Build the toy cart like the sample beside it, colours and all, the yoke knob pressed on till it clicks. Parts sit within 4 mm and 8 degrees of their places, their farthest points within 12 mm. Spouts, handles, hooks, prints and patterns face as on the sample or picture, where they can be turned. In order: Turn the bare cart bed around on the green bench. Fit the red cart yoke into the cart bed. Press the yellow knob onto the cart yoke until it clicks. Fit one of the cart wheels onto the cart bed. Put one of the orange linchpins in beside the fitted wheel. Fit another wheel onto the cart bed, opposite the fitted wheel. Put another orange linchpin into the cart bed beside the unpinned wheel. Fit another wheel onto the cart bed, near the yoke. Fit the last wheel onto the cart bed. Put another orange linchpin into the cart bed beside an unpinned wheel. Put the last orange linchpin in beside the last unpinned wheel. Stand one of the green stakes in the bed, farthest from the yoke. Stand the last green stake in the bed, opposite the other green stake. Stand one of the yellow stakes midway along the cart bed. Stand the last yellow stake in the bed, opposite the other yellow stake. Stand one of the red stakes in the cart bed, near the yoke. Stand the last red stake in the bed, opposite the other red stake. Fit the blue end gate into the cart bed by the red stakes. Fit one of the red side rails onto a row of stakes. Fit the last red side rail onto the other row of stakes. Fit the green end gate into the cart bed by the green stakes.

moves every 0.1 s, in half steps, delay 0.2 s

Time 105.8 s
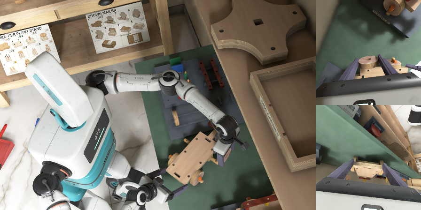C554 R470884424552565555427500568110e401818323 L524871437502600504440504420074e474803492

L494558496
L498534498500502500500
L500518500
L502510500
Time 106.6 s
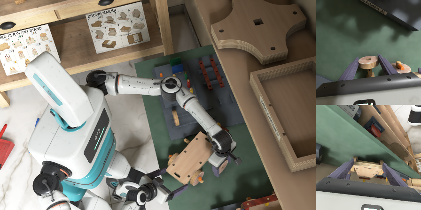C554 R470884424552565555427500568110e401818323 L521889435502600504432505427074e474813491

hold
L498498502
L496496506500500498500
L496496508
L496498510
L494498508
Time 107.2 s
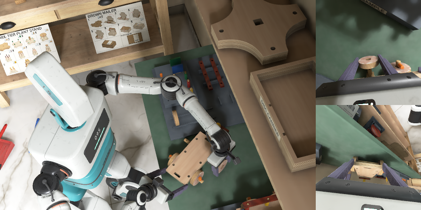C554 R470884424552565555427500568110e401818323 L520888436503600504432505427074e474812493

L494498508
L492500508502500500500
L492500508
L492500508500500500500
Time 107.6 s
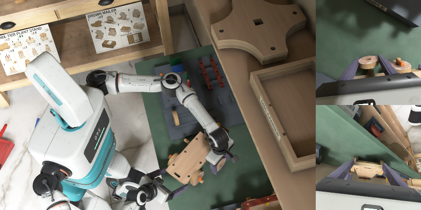C554 R470884424552565555427500568110e401818323 L519888438503600504432506427074e475812496

L494500508
L494500508
L492500508
L492502508
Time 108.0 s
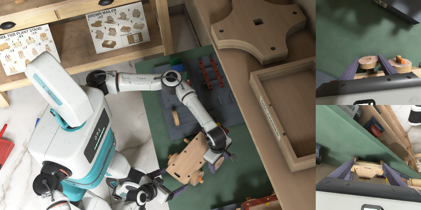C554 R470884424552565555427500568110e401818323 L517888439504600505432506427074e475812499

L492502508
L492500508
L492500508
L494500508
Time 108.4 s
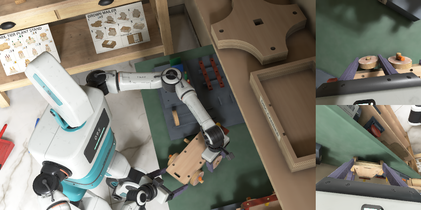C554 R470884424552565555427500568110e401818323 L515888441504600505432506427074e475811502

L494500508
L492500508
L492500508
L496500506
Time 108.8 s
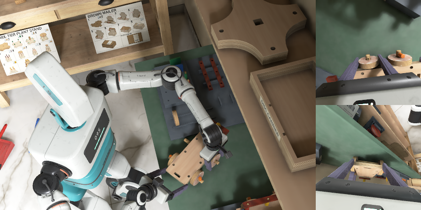C554 R470884424552565555427500568110e401818323 L513888443504600505432506427074e475811505

hold
hold
L500502500500500500511
hold
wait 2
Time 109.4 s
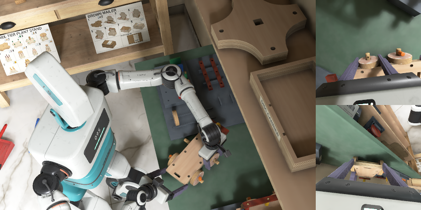C554 R470884424552565555427500568110e401818323 L513888444504600504432506427074e475811506

L500500500
hold
L500492500
L500476498
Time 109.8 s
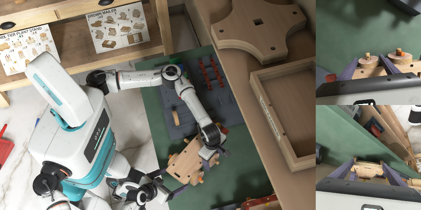C554 R470884424552565555427500568110e401818323 L513888444504600505432506427085e475811507

L498458498
L498446498
L496448500500498500507
L494462506
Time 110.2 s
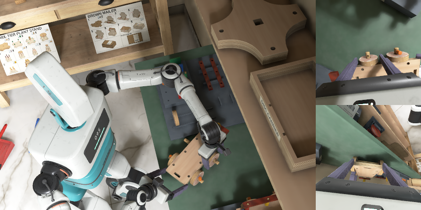C554 R470884424552565555427500568110e401818323 L512883444504600504432506427085e475809507

L487474517500496500500
L476482533500494500500
L468486546500488502500
L463490552498474502500e489488562
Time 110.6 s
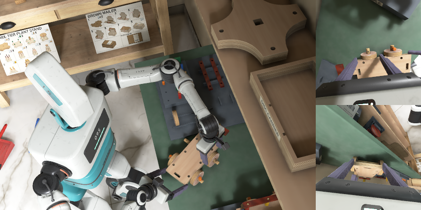C554 R470884424552565555427500568110e401818323 L510874445504600504433506426092e475804510

L459492560498462502500
L450492574498458502500
L444492583498458502500
L442492585498460502500
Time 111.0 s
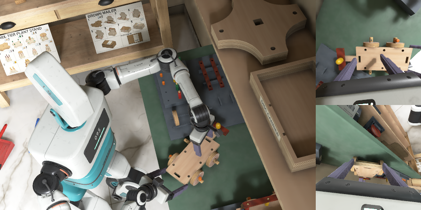C554 R470884424552565555427500568110e401818323 L502871457503600504448505414092e472802524

L442494583498462502500
L442494583498462502500
L444494583498458502500
L446496579498456504500
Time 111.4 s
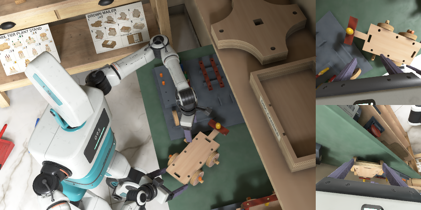C554 R470884424552565555427500568110e401818323 L489869475502600502477502403092e463802545

L453500570500460504500
L463502556500470502500
L470504545500482502500
L474508539500490502500
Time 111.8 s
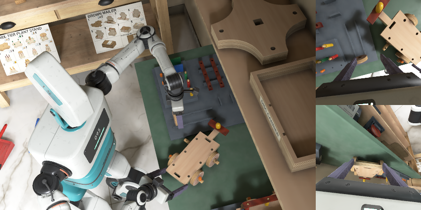C554 R470884424552565555427500568110e401818323 L477868493501600500509500400092e448804562

L481512529500494502500
L491516514
L500516504
L502512500
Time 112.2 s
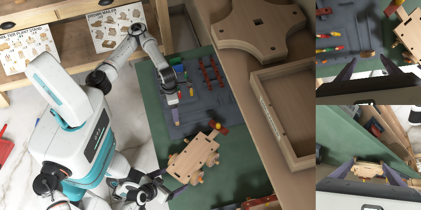C554 R470884424552565555427500568110e401818323 L471870501500600500520499402092e438806569

hold
L500502500
hold
hold
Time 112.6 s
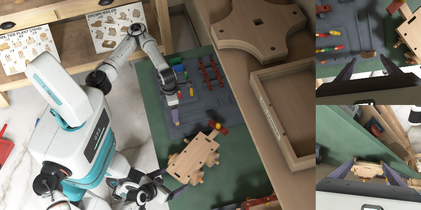C554 R470884424552565555427500568110e401818323 L471872502500600500520500402092e438807569

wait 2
L502514500
L502528498500498498500
L502538498
L502542500
L502542500
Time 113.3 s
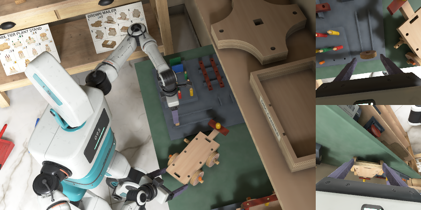C554 R470884424552565555427500568110e401818323 L471875502500600500520500402092e438807569

L500540500
L500530500
L502518500
L502508500
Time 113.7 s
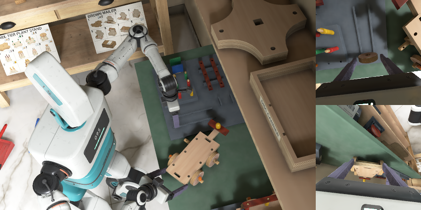C554 R470884424552565555427500568110e401818323 L471885502501600500520500402092e439809569

L500502500
hold
L500500500500500500471
hold
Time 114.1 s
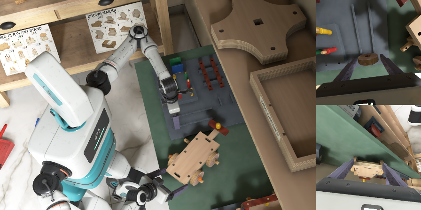C554 R470884424552565555427500568110e401818323 L471887502501600500520500402092e439810569

hold
hold
hold
hold
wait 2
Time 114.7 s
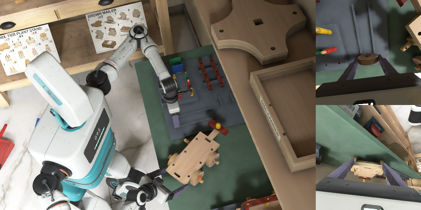C554 R470884424552565555427500568110e401818323 L471887502501600500520500402074e439810569

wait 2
L500486500
L500472498502502500500
L502470494502508500500e510488496
L505476488500514500500e514488493
L505484482500516500500e519492489
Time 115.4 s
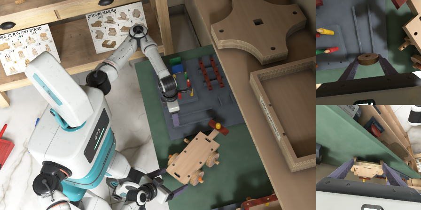C554 R470884424552565555427500568110e401818323 L471883501501600501519500402074e439809569

L505492478502518500500
L507496474502526500500
L509498470502536500500
L512500461502544500500
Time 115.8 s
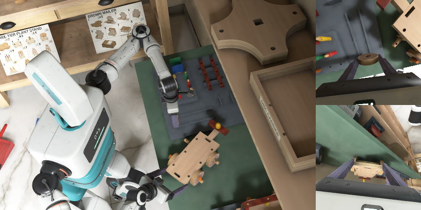C554 R470884424552565555427500568110e401818323 L472880497501600501505501400074e443807566

L514500451502550498500e542494460
L515502447502552498500e544490456
L514504451502550498500
L512504461502544500500
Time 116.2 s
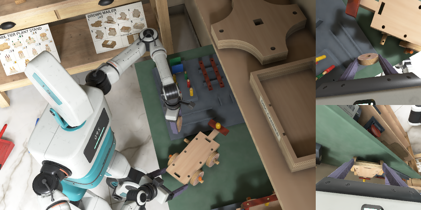C554 R470884424552565555427500568110e401818323 L475880488502600503470503405074e452807559

L507504470500538500500
L507506474500528500500
L507510476500520498500
L505518482500514498500
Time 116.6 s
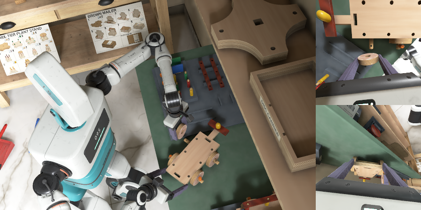C554 R470884424552565555427500568110e401818323 L477881479504600503441505419074e459806551

L503524488500512500500
L502526494
L502524500
L502516500
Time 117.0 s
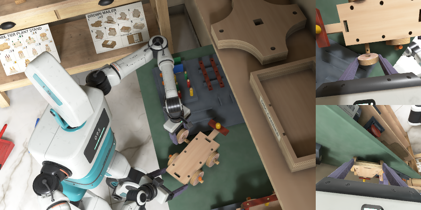C554 R470884424552565555427500568110e401818323 L478885476504600503432505426074e462807547

L500508500
hold
hold
hold
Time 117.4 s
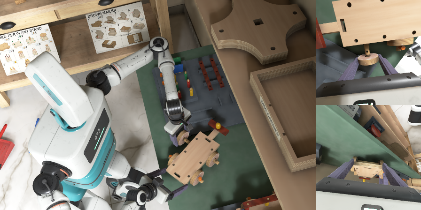C554 R470884424552565555427500568110e401818323 L478888476504600503433505426074e462809547

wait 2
L502500498
L504500494
L506500492502502502500
L508500492
L508500492
L508500492
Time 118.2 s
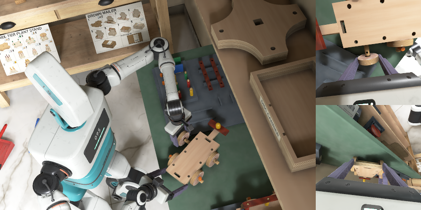C554 R470884424552565555427500568110e401818323 L479888475504600504432505427074e463809545

L508500492
L508500492
L508500492
L508500492
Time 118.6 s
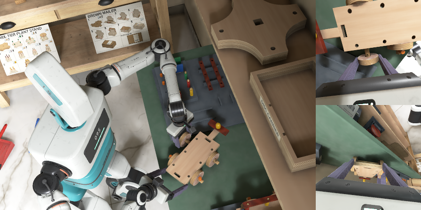C554 R470884424552565555427500568110e401818323 L481888473503600504432505427074e464809543

L508502494
L508502494
L508500492
L510500490
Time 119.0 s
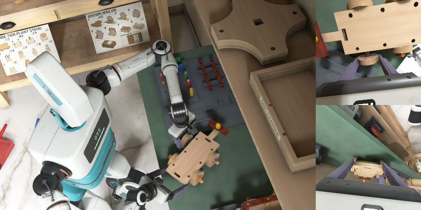C554 R470884424552565555427500568110e401818323 L483888472503600504432505427074e465809542

L508500492
L508500494
L508500494
L508500492
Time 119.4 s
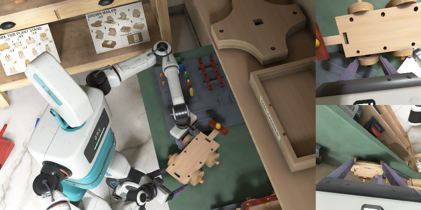C554 R470884424552565555427500568110e401818323 L484888470503600504432505427074e466809540

L506500492
L506500492
L506500494
hold
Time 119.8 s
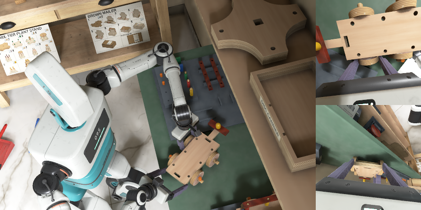C554 R470884424552565555427500568110e401818323 L486888469503600504432505427074e467809538

hold
hold
L500502500500500500511
hold
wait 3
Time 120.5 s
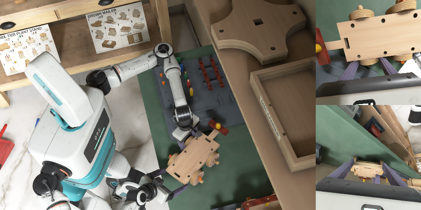C554 R470884424552565555427500568110e401818323 L487888468504600504432505427074e467810537

hold
L500490500e500490502
L500474500e498482502
L500458500e498476504
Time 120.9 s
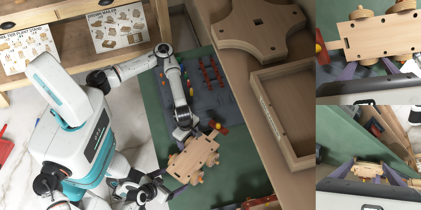C554 R470884424552565555427500568110e401818323 L487888468504600504432505427085e467810537

L500446498
L498446502
L496456510
L491462528
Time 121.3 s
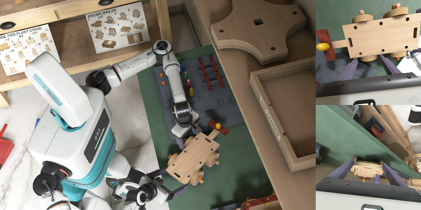C554 R470884424552565555427500568110e401818323 L487880468504600504432505427085e467805538

L483462551
L478460573498500502460
L478458585498500502460
R500508500496500504500 L476458591500500502460
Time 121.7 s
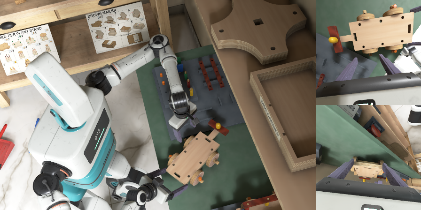C554 R470884424552565555427500568110e401818323 L484870474504600504432505427085e463802544

R500504500494500506500 L473460593502500502460
R500500500494500506500 L473460593
R498498500496500504500 L473460593500500502500
R498498500 L473460595
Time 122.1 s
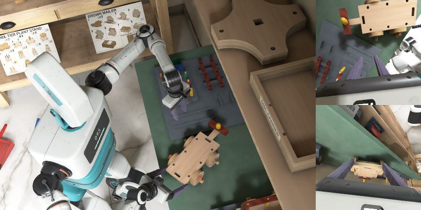C554 R470883424551567554427500568110e403817324 L479861494503600503432504427045e448802562

R500498500498500502500 L473460595
L473460593
L473460593
L476466585500500502500
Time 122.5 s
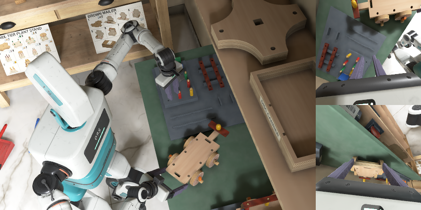C554 R470883424549569553427500568110e404814325 L472851515503600502432503427033e430805574

R500500500 L483478569
Re502500500 L485484559502500502500e455498512
Re500502500 L485488559e449484512
Re504492502 L481504571502500502500e427482510
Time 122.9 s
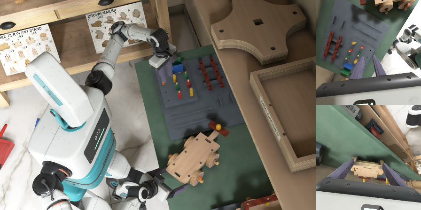C554 R470883424549569553427500568110e404814325 L467844533502600501432502427033e416810579

L478526583500500502500e412478508
L478554573e410468502
L485578551
L493594530500500500500
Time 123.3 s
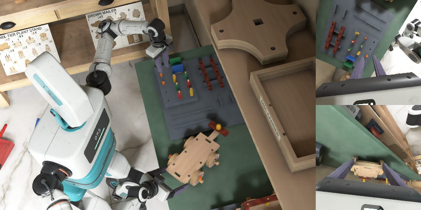C554 R470883424549569553427500568110e404813325 L463845549501600501432501427033e400806581

L495602514
L498596504500500500500
L500584500
L500560500e504504500
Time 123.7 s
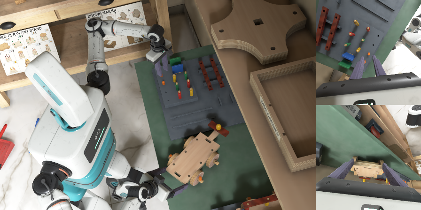C554 R470883424549569553427500568110e404813325 L460866557500600500432500427033e389802580

L500534500e502506500
L500516500e500504500
L500508500
hold
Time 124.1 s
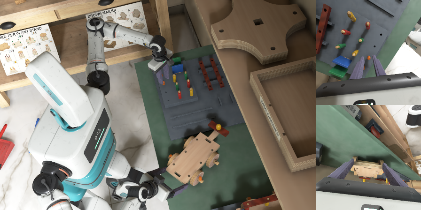C554 R470883424549569553427500568110e404814325 L460880557500600500432500427033e390802580

L500502500
hold
hold
hold
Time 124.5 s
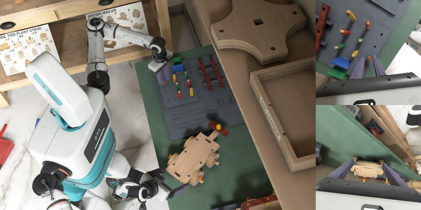C554 R470883424549569553427500568110e405813325 L460881557500600501432500427033e390802580

L498514498
L498528498498500500500
L498528498
L500522500
L500512500
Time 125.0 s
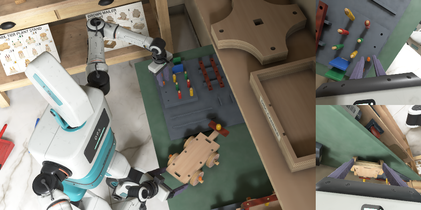C554 R470883424549569553427500568110e405813325 L460884557500600500432500427033e390802580

hold
hold
L500500500500500500467
hold
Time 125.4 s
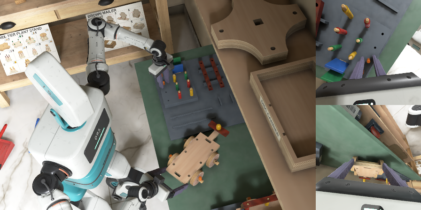C554 R470883424549569553427500568110e405813325 L460887557500600500432500427033e391802580

hold
hold
hold
hold
hold
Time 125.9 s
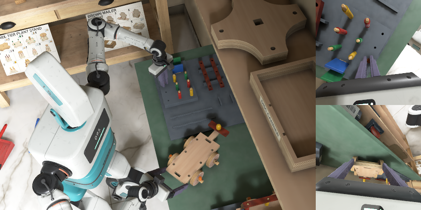C554 R470883424549569553427500568110e405813325 L460887557500600500432500427012e391802580

hold
L500482500
L500462500
L500450498
L504446492
L515454473e522512503
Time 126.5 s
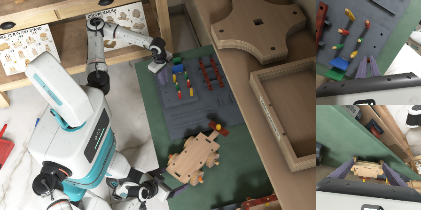C554 R470883424549569553427500568110e405813325 L460881557500600500432500427012e390801580

L527468449
L540478428
L546486412
L551488404
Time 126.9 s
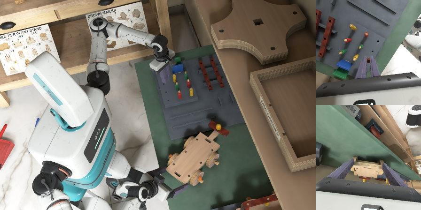C554 R470883424549569552427500568110e405813325 L464872549500600500432500427012e394803581

L551488404
L551488406498500500500
L551488406
L555486409
